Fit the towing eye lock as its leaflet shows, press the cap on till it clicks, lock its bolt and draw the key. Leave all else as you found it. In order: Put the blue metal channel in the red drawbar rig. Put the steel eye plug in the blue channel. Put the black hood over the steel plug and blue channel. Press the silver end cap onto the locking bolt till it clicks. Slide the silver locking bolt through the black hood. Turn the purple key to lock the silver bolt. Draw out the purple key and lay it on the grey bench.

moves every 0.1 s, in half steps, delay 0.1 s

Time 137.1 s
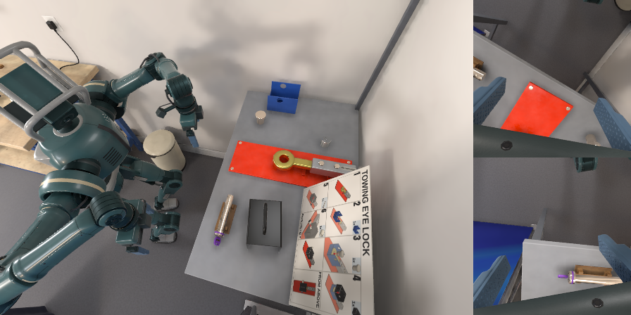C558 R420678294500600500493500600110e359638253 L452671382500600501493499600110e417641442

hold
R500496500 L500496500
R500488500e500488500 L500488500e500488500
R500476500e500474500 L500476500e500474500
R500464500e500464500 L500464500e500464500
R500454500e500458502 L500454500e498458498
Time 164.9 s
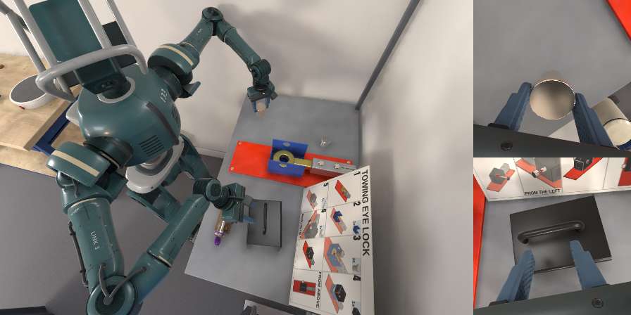C558 R502690310557582495490500400046e433633249 L516703440501600501406501466051e467630494

L503420496e494502501
L504424487
L513436462
L521452437
L529472416
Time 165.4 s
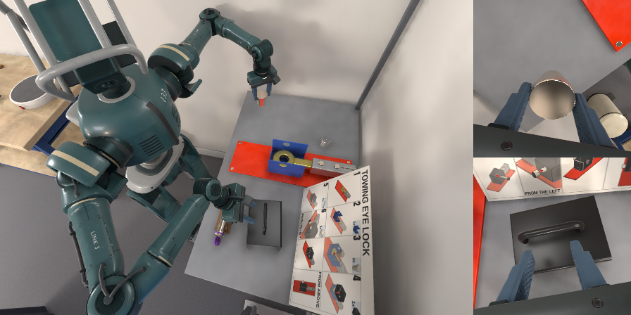C558 R502690310557582495490500400046e433633249 L518683436501600500406501466051e469630493

L533488406
L533496402
L533498402
L533496402e579484429
L531496402
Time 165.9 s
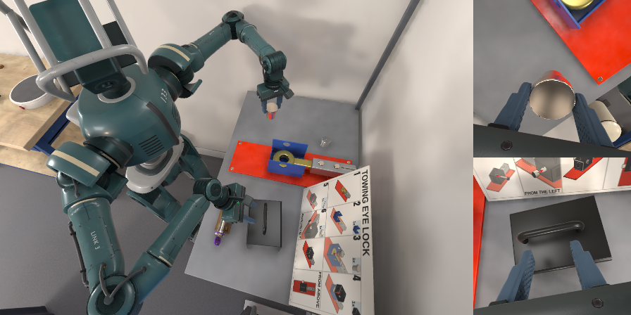C558 R502690310557582495490500400046e433633249 L526680411501600501406501466051e493628478

L531494402
L531498402
L533500404
L532506410498500500500
L521524439
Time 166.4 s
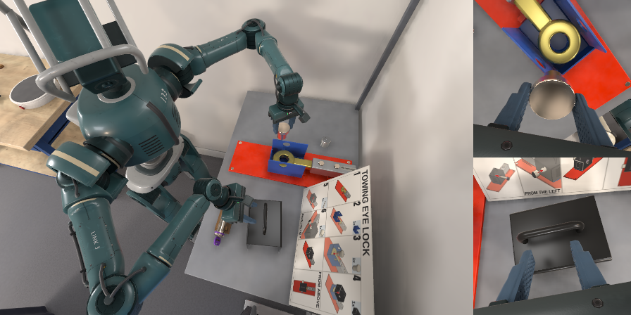C558 R502690310557582495490500400046e433632249 L535681385501600501406501465051e511626456

L509538471
L503528492
L502508500500500500500
hold
hold
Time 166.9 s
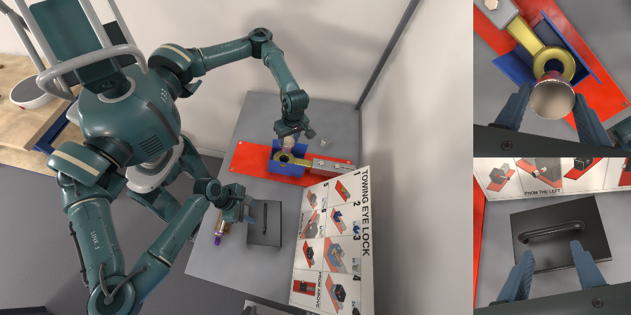C558 R502690310557582495491500400046e433632249 L538687376501600500406501465051e515628447

hold
hold
hold
L498494500
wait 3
L498528500
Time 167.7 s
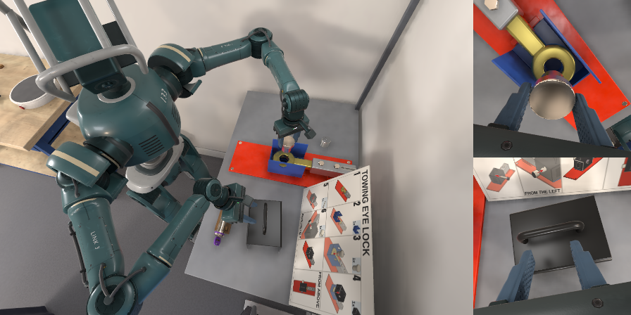C558 R502690310557582495490500400046e433632249 L538687376501600500406501466051e515628447

L496558499500500498500
L496566499
R502504500 L498556498500500498500
R512522500500502500500 L498546500e501514496
R522540500 L498538500e501510496
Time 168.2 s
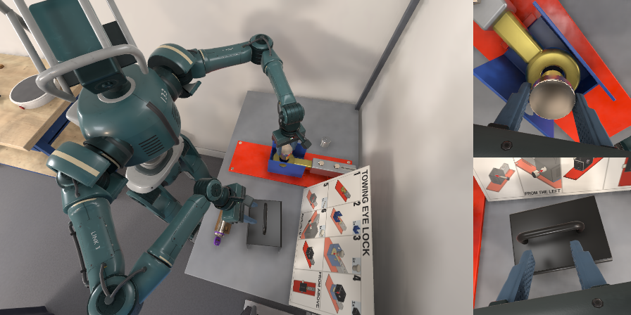C558 R503691310557582495490500400046e433633249 L538702376502600501406502466051e515634446

R524542500500502500500 L500534500e501512494
R522536500 L498536502e501512494
R521532498 L498534500
R519528497 L500536500500500500514
R511516498 L500522500500500500507
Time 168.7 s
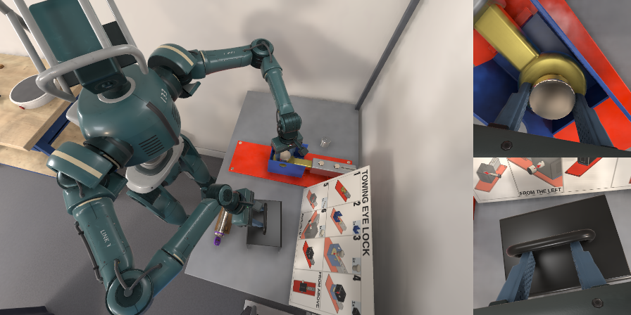C558 R510702309556582494489500401046e437639252 L537714376502600501406502466051e515638444

R502506500
hold
R500500500500500500535
R502500500
R502502500
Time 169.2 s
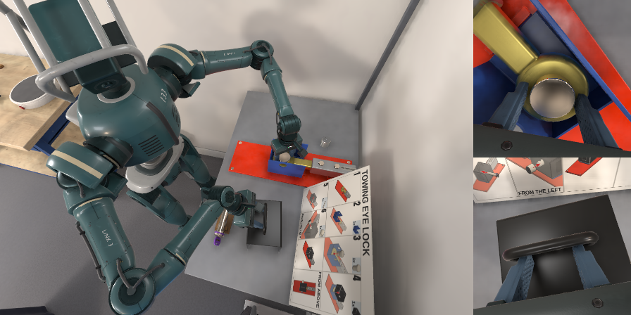C558 R510703309557582494489500401053e437640252 L537714376502600501406502466058e515639444

R502502500
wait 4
L502502500
hold
hold
L500500498
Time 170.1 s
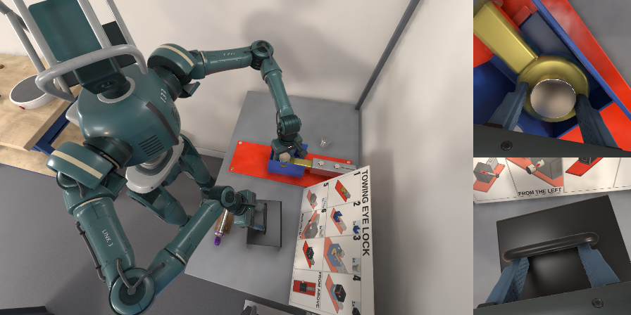C558 R510703309557582494489500401062e437640253 L537715376502600501406502466058e515639444

hold
hold
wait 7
R502468500500496500500 L500464500
R502436500500492500500 L502428502
R506404503501490496500e490448488 L507414507500504500500
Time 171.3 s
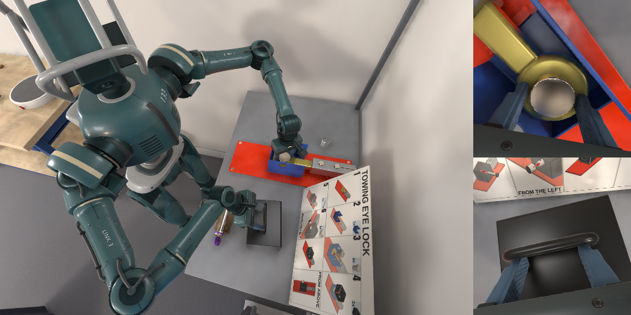C558 R510702309555583494490500401062e437639252 L538712375502600501406502465058e515638445

R503396505501490494500e488440488 L520424516500508500500
R503400505501490494500 L550454529500516500500
R505406505501490494500 L578484540500526500500
R512410514499488494500 L591496546500532500500
R516420527499484492500 L593498549500532500500
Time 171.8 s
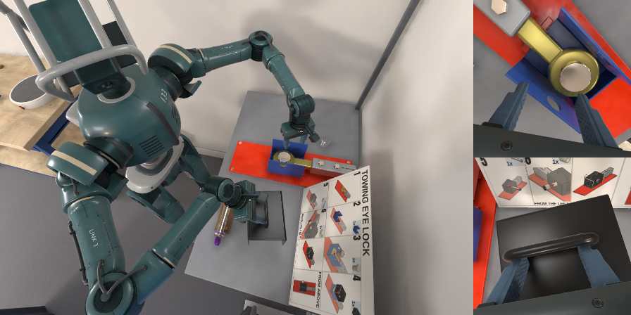C558 R510681310554584500500501400062e435627250 L548696381502600500403502477058e515632448

R519440542501476492500 L593498551502532500500
R522462550501468494500 L593498549502532500500
R524478559501464496500 L591498546500532500500
R527484566501464494500e530492524 L591500546500530498500
R527486568503466494500 L584514545500530498500
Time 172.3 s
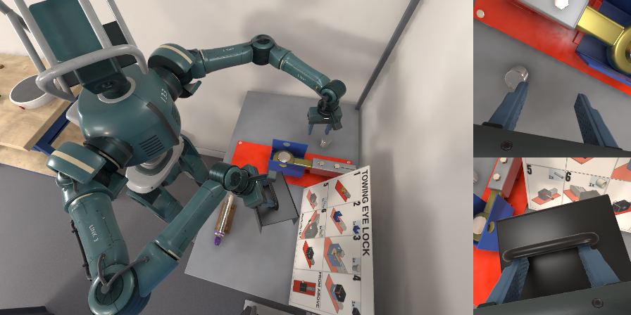C558 R516671321553583514525500403062e440623254 L574696394500600500400500507058e517632442

R525486565503466496500 L569530536500526498500
R525486565503466496500 L541546521500516498500
R523488565501466496500 L517558509502508498500
R523486567503464496500 L506564503502504498500
R523486567503464496500 L502560500
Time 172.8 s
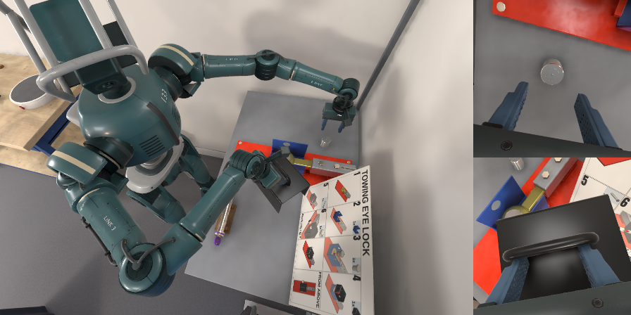C558 R524671341545583533559500419062e453625265 L589707402499600501403499526058e519640425

R523488565503466496500 L498538500500502498500
R523486565503466496500 L498512500
R523484565503466496500
R521486565503466496500
R522488563505466497500
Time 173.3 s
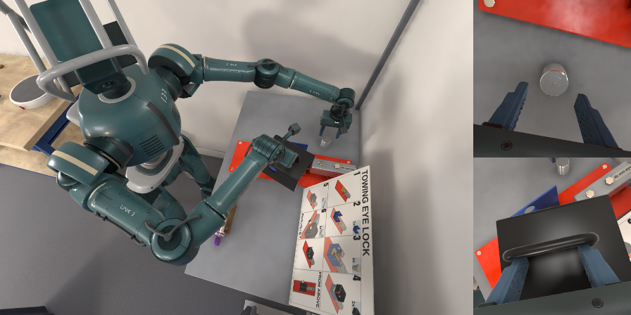C558 R530671357532583545581501441062e461628277 L589714402500600501404500527058e519643423

R522488563505466497500
R524486563503466496500
R520486558503468496500
R510488536504480499500
hold
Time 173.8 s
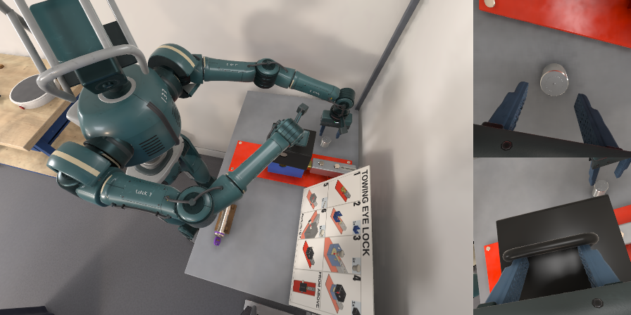C558 R537672375514583554596501473062e470632300 L589714402500600501404500527058e519643423

hold
hold
R498486500
hold
hold
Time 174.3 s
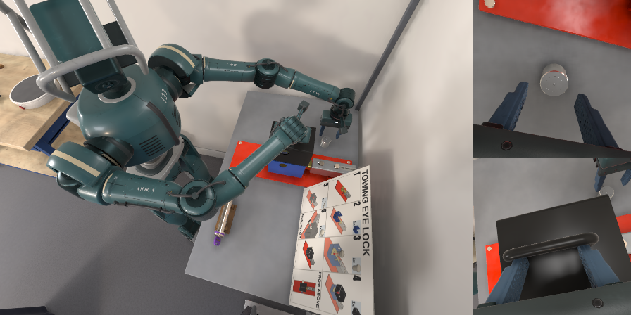C558 R537671375514582555596501474062e470632299 L589714402500600501404500527058e519643423

hold
L496496499
hold
hold
L498496500
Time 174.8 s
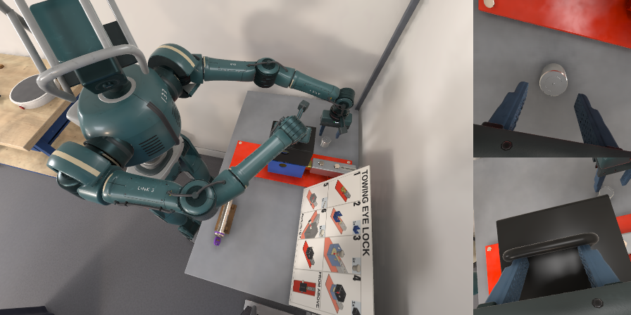C558 R537671376514582555596501474062e470632299 L589714402500600501404500527058e519643424

hold
hold
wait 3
R496490497502500498500
R494498499500498498500
R492506499500498500500
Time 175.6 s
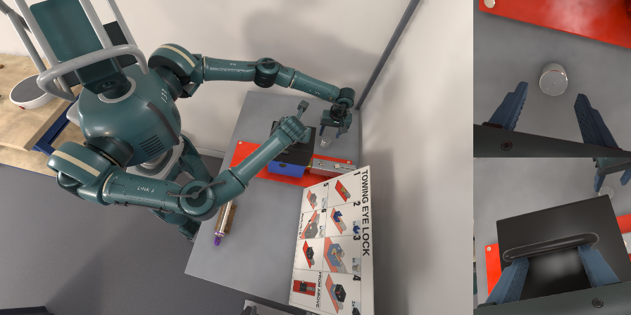C558 R537672375515583554596500474062e470632299 L589713402500600501404500527058e519642424

R494510499
R496506499
R496498499
hold
hold
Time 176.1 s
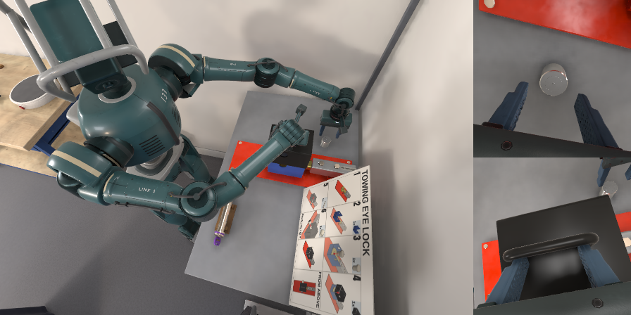C558 R537676376514583554597500474062e470634299 L589713402500600501404500527058e519642424

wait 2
R498510498
R498532498
R496544497500500500500
R498540500
R498534500
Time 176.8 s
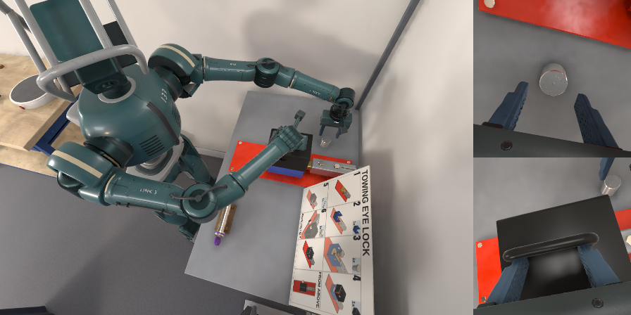C558 R537685375515584553597500474062e469639300 L589713402500600501404500527058e519642424

R496532499
R498526498
R498520498
R498506498
hold
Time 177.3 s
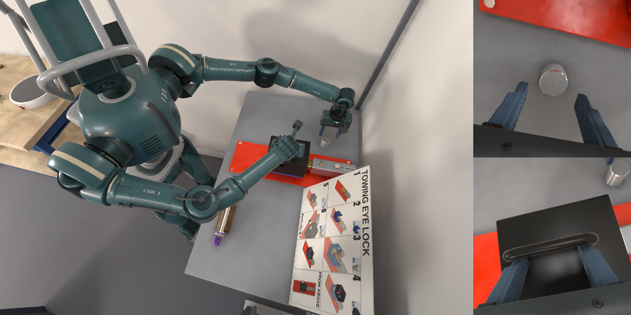C558 R537695375514583553597500474062e469644301 L589713402500600501404500527058e519642424

hold
hold
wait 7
R500490498
R503494496
R502500498
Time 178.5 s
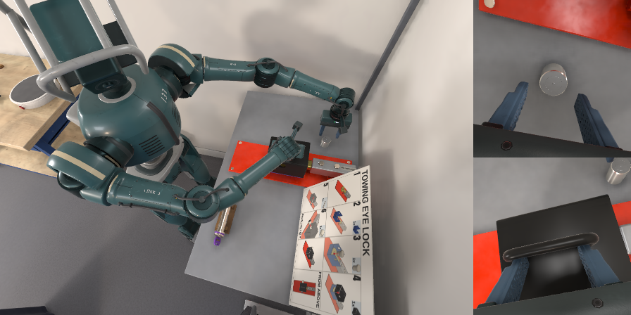C558 R537696375514584553597500474062e469644302 L589713402500600501404500527058e519642424

R500502500504500501490
R498498500502500500490
R496500497502500500489
hold
R498504500
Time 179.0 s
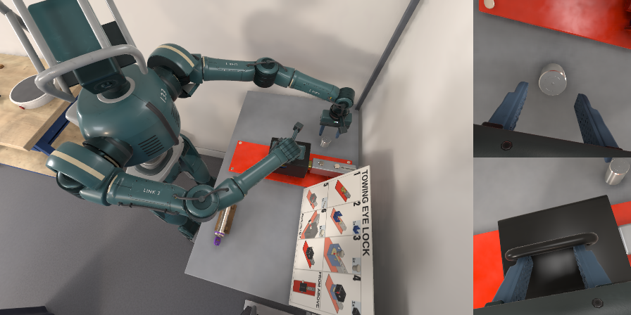C558 R538696375515583554597500474047e469645302 L589713402500600501404500527058e519642424

hold
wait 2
R491474480
R485448459
R466456441502500500500 L498498500
R445490432504500501500
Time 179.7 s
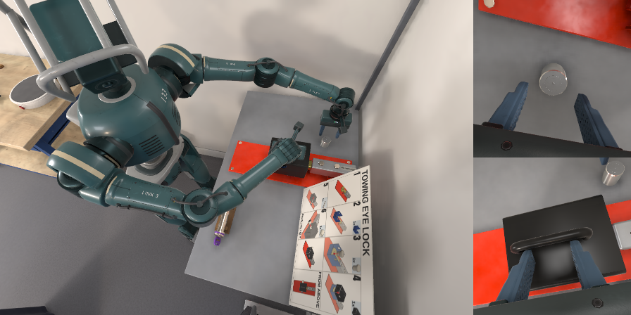C558 R536688370515582555597499474046e467642292 L589713402500600501404500527058e519642424

R433514430504500501500
R427528428504500501500
R425534428506500501500
R425534430506500501500
R425534430506500501500
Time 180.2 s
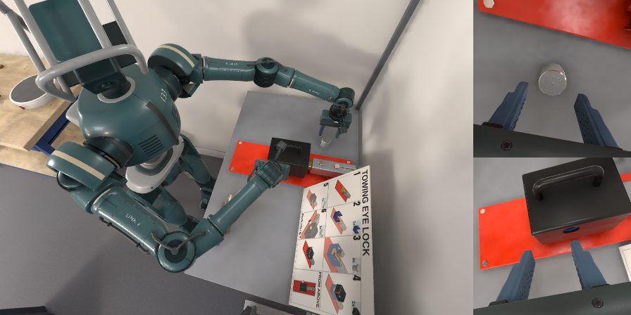C558 R518692351517579559596499474046e451646266 L589713402500600501404500527058e519642424

R423534430506498501500e419514427
R425532430506498501500
R425528430504500501500
R424528432504500501500
R426528432506500499500
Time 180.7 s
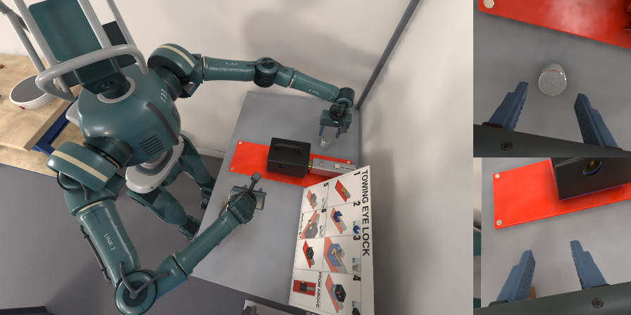C558 R500699334517576562596500473046e433649252 L589713402500600501404500527058e519642424

R426528432506500499500
R427528430506500499500
R427526430506500499500
R430528435506500499500
R446538450
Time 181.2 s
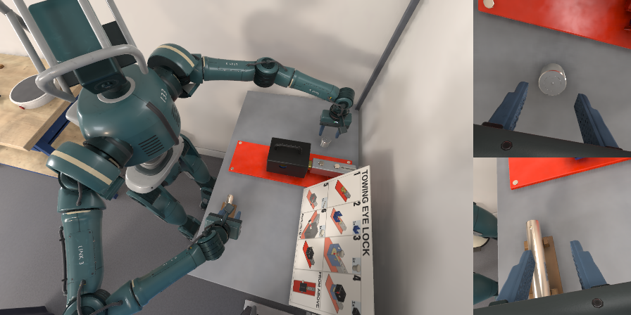C558 R480706315519572566596500473046e406650242 L589713402500600501404500527058e519642424

R465544468504498501500
R483530483
hold
hold
hold
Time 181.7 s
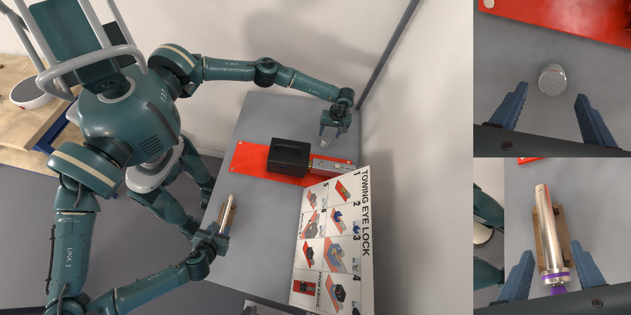C558 R472714307519570569596500474046e396651242 L589713402500600501404500527058e519642424

R502514525 L498524498
R504528545e527516507 L498546498
R508532546e531516507 L498550498
R508526534 L500540500
R507524530 L500534500
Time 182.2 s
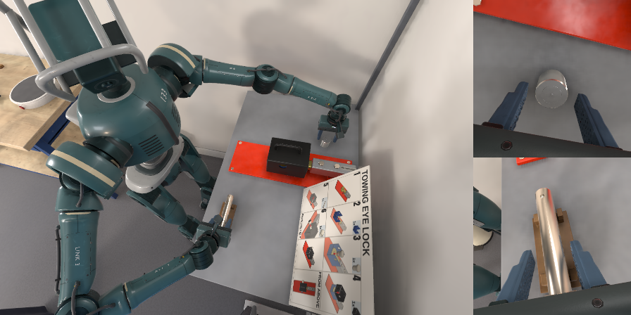C558 R473719315519570569596500474046e401654243 L588722402500600501404500527058e518646420

R505524527 L498530500
R505514517 L496520499
R503504507
hold
R500500500500500500460 L500500500500500500460
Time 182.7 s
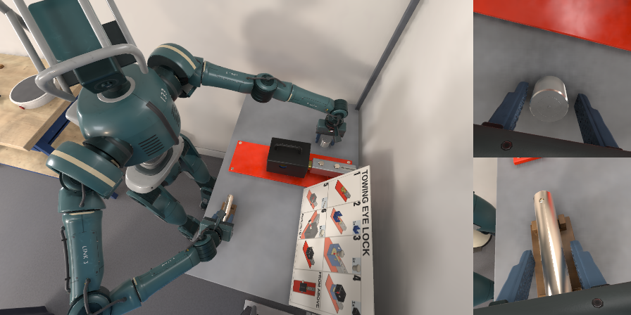C558 R474723320519570569596500473046e405657245 L588727402500600501404500527058e516650413

R500500500500500500460 L500500500500500500460
R500500500500500500460 L500500498500500500460
L500500500500500500460
L500500500500500500460
hold
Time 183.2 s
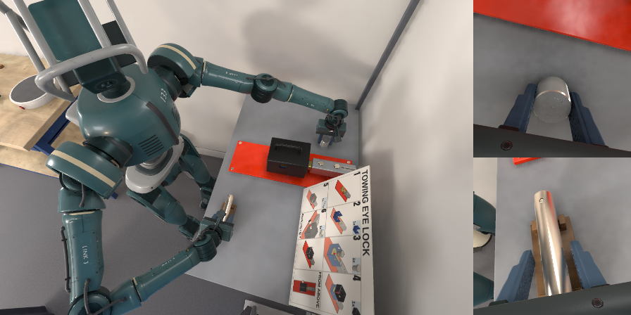C558 R474723320519570569596500474042e405657245 L588727402500600501404500527039e516650412

R500498500500500500462
hold
R498500500
hold
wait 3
R500468500 L500468498491500503500
